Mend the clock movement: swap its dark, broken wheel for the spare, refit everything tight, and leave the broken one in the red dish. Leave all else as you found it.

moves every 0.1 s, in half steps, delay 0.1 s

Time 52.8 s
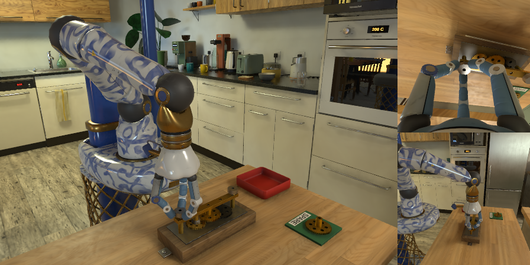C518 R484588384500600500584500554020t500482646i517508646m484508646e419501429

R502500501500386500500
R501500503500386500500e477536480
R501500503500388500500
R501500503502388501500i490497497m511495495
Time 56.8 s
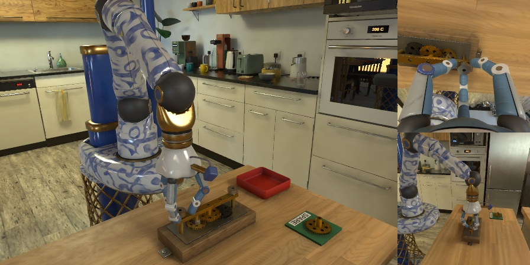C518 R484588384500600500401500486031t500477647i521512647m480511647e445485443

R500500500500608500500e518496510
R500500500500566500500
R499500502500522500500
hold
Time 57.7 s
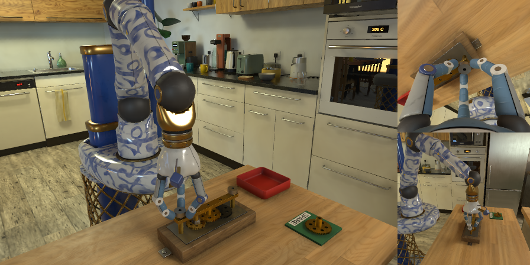C518 R484588385500600500411500546024t500481647i518511647m483510647e449484446

Rt500505500i500500499m501499500
R500500500500490500500t500501500i497498499m502499499
R500500500500448500500t500504498i492495497m506496497
R500500500500406500500t500507496i488492494m511494494
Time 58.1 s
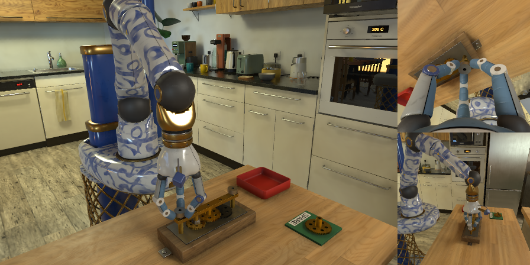C518 R484588385500600500407500537022t500483647i518511647m483510647e449484445

R500500500500390500500e475506488
R500500500500384500500i490493495m512495495
R500500500500382500500m511496495
R500500500500384500500e473510486
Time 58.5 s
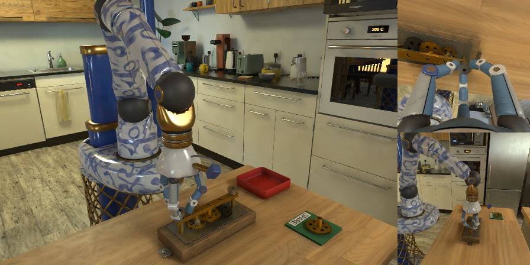C518 R484588385500600500410500456020t500483646i516510646m484508647e444485443

R501500498501384498500
R501500498501384498500
R501500498500384500500e470512484
R501500498500386500500
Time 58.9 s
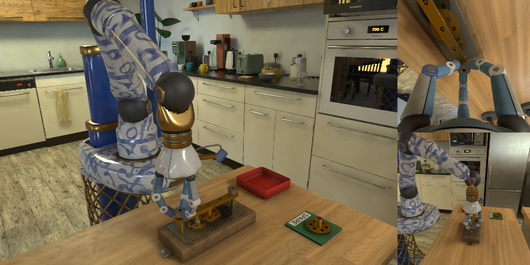C518 R484588385500600500478500402020t500483646i516510646m483508647e438487440

R501500498500384500500
R501500498500384500500i492494496m513497495e469518481
R501500498500384500500
R501500498501384498500
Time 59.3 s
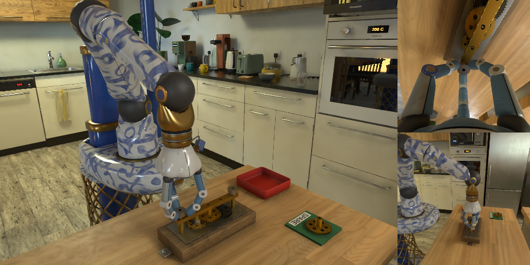C518 R484588385500600500562500421020t500482647i516509646m484508646e432490437

R502500501502384501500e467528477
R502500501500384500500
R502500501501384498500
R502500501500384500500e470532477
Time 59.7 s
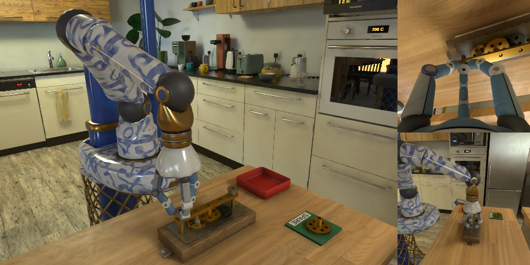C518 R484588384500600500600500498020t500482647i517509647m485509646e424496432

R502502501500384500500
R502502501502384501500
R502500501502384501500e476538479
R499500502500384500500t500509496m510496495
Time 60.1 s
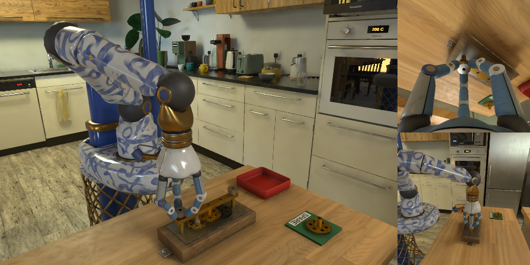C518 R484587384500600500556500583020t500482647i518508647m485509646e417505426

R499500502500384500500
R501498503500384500500e482538480
R499498502501384498500
R499498502501392498500
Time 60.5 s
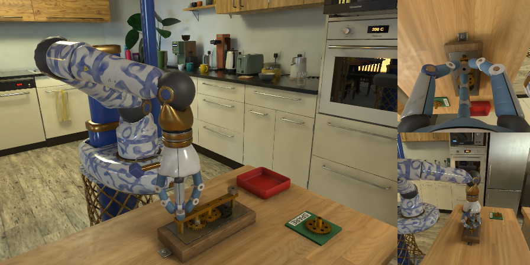C518 R484587384500600500482500598020t500483646i518509647m485509646e414511424

R500498500500434500500
R500500500499478502500i489496495
Rm509495496
hold
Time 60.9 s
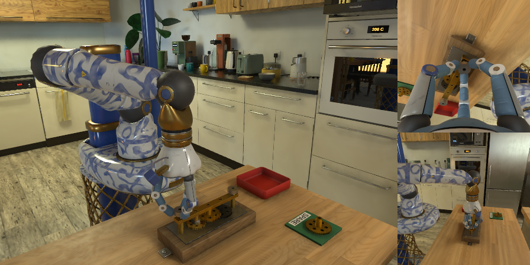C518 R484587384500600500444500583020t500483646i517509647m485509646e412515422

R500498500
R500492500
R499484502500504500500t500507497i490496496
R496484509500518500500e493492507
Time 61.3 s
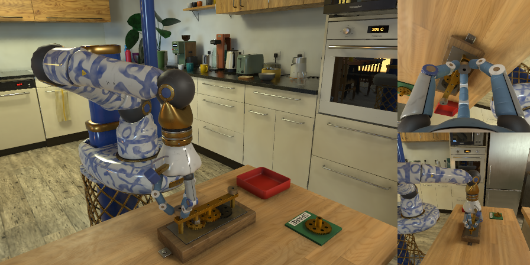C518 R484586384500600499444500583020t500483646i517510647m484509647e412515422

R492488516500534500500i491495496
R489494519500558500500m509495496
R488498521500580500500
R485504526500590500500i491496496
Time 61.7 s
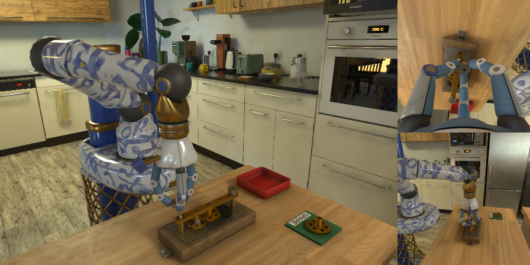C518 R482584388500600499476501597020t500483646i517510647m484509647e411511425

R482506534500594500500e494462534
R480506537501594498500
R480506537501594498500
R481508535502594501500
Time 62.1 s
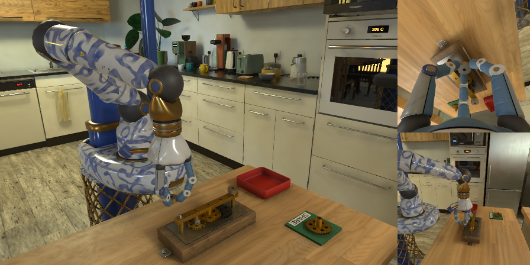C518 R477586396500600499553500585020t500483646i517510647m484509647e410499436

R483510532502594501500
R485510526500594500500e517462538
R487510523500594500500e520466535
R487516523500594500500e526466532
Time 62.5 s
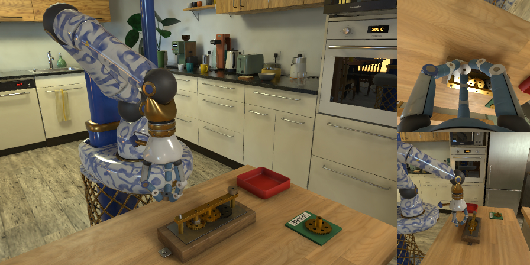C518 R474588402500600500593500537020t500483646i517510647m484509647e413491442

R488522521500594500500
R489530519500594500500
R492534516500592500500
R493536510500592500500
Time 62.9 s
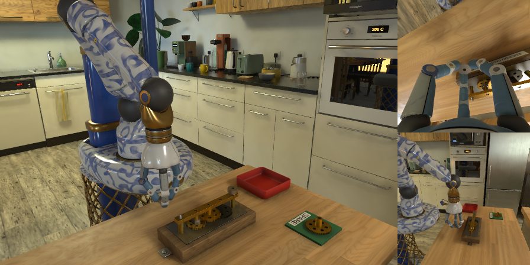C518 R471594406500600500594500466020t500483646i517510647m484509647e420485449

R497538505500584500500e527500492
R498538503500558500500e515508481
R499536502500528500500e510510478
R500530500500510500500
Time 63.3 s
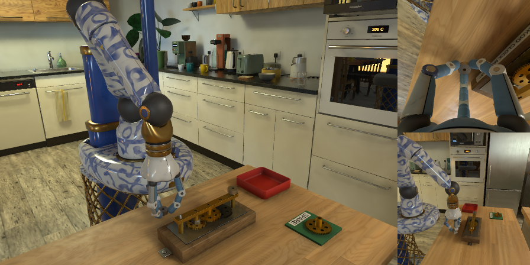C518 R471604408500600500563500422020t500483646i517510647m484509647e426484446

R500520500
R500510500500500500500
R500502500
hold
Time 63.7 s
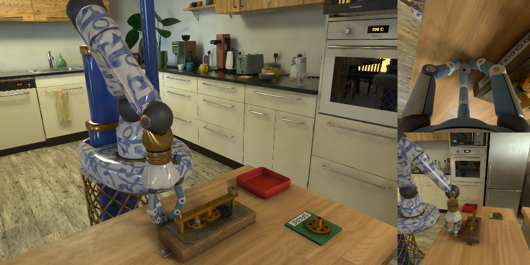C518 R471606408500600500562500422020t500483646i517510647m484509647e427486444

Rt500506497m510496495
Rt500505498i494496498m508497497
Rt500502499i498499499m503499499
Rt500499500i500501500m499500500
Rt500499500i501501500m499501500
Rt500498500i501501500m498501500
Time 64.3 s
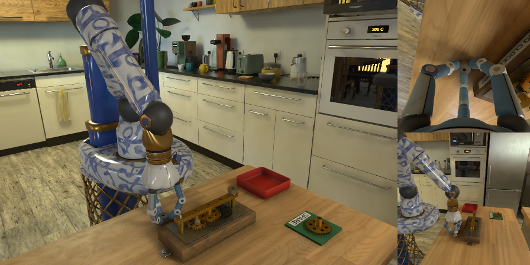C518 R471606408500600500562500422022t500482646i518510647m484509647e427486444

Rt500498500i502501500m498501500
R500498500t500494500i505503500m495503500
R500492500t500492500i506503500m494504500
R500486500i504502500m495503500
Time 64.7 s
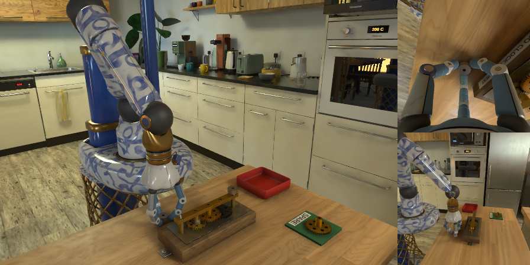C518 R471606408500600500562500422028t500479646i520512647m481511647e427486444

R500480500
R500474500500504500500
R500464500500522500500
R504454501500544500500
